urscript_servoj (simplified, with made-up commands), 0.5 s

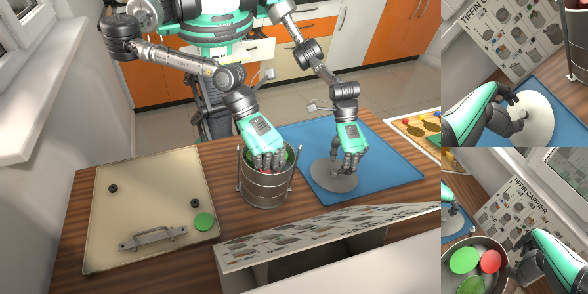R joints 97 32 -94 72 75 -51 30, 674 -111 197, 1 4 -100, 96 29 2, 19, tips 15 23 124, 15 71 125, 6 44 74, -10 40 66, -21 39 60. L joints 48 18 -32 71 26 -64 13, 661 158 60, 1 0 -100, -98 18 -1, 35, tips 15 -22 124, 23 -72 125, 7 -72 126, -10 -40 66, -21 -39 59. Torso joints 255. Base. Camera 987 -325 624, -68 22 -70, 35 94 -5
right: servoj([1.6854, 0.5568, -1.6448, 1.2564, 1.3084, -0.8886, 0.5317])
right: rq_move(204)
right: set_thumb([0.015, 0.023, 0.124])
right: set_index([0.015, 0.071, 0.125])
right: set_middle([0.006, 0.044, 0.074])
right: set_ring([-0.010, 0.040, 0.066])
right: set_little([-0.021, 0.039, 0.060])
left: servoj([0.8391, 0.3223, -0.5541, 1.2333, 0.4587, -1.1085, 0.2239])
left: rq_move(161)
left: set_thumb([0.015, -0.022, 0.124])
left: set_index([0.023, -0.072, 0.125])
left: set_middle([0.007, -0.072, 0.126])
left: set_ring([-0.010, -0.040, 0.066])
left: set_little([-0.021, -0.039, 0.059])
set_torso([0.255])
set_base([0.000, 0.000, 0.0000])

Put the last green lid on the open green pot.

right: servoj([1.6212, 0.6512, -1.7158, 1.1683, 1.2915, -0.7467, 0.2290])
right: rq_move(205)
right: set_index([0.015, 0.070, 0.125])
left: servoj([0.8397, 0.3234, -0.5536, 1.2380, 0.4587, -1.1120, 0.2250])
left: set_middle([0.007, -0.072, 0.125])
set_torso([0.254])
set_base([0.000, 0.000, 0.0001])
